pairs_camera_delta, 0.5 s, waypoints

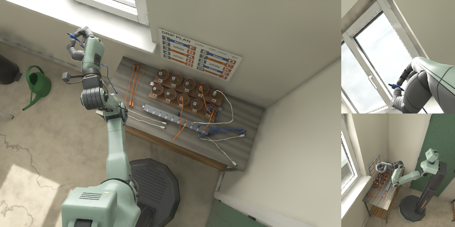R -354 -283 899, -71 -57 41, 61 -79 -5, 1, tips 23 41 128, 24 67 131, 8 54 76, -13 52 67. Base. Camera 1519, 0 -24 -97

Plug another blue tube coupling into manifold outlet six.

position x=+17 y=+3 z=-36 rotation rx=-0.4 ry=+6.4 rz=+12.2 thumb thumb_x=+0 thumb_y=+6 thumb_z=-2 index index_x=+1 index_y=-7 index_z=-4 middle middle_x=+0 middle_y=+0 middle_z=+0 ring ring_x=+0 ring_y=-1 ring_z=+1 | base forward=+0 left=+0 turn_left=+0.0
